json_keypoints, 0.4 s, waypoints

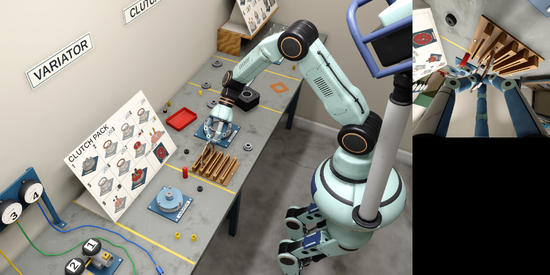R 484 29 109, 11 70 -71, -99 16 0, 1, tips 0 -9 147, 5 5 146, -6 5 146. Base. Camera 191 969 1111, 23 -67 -71, -95 -33 0
{"arm": {"points": [470.5, -54.7, 193.4, 494.5, 27.4, 108.6, 474.0, 30.8, 108.6], "thumb": [0.0, -9.2, 146.8], "index": [5.4, 5.4, 146.0], "middle": [-6.5, 5.3, 145.6]}, "base": [0.0, 0.0, 0.000]}

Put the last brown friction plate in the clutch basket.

{"arm": {"points": [466.3, -71.2, 253.3, 491.2, 11.0, 169.0, 471.5, 14.3, 168.7], "thumb": [0.0, 2.0, 141.0], "index": [-6.0, -3.2, 138.1], "middle": [4.7, -2.6, 138.4]}}
